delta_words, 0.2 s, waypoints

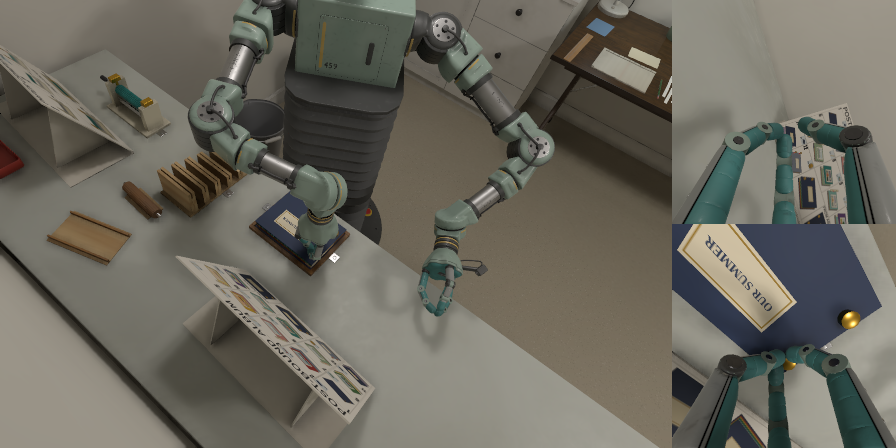R 58 917 546, -1 100 1, 94 1 -33, 5, tips 0 -7 144, 11 5 146, -11 -5 141. L 340 878 385, -27 8 -96, 15 -98 -12, 12, tips 0 27 147, 8 -4 147, -5 -3 145. Base. Camera 968, 10 82 56, 99 -12 0

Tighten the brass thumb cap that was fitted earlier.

R right 2 up 1 near 2 tipaway 0 close 4t500501499i496500498m502500499 L right 0 tipaway 0 close 2i498500499m501500499 B500500500
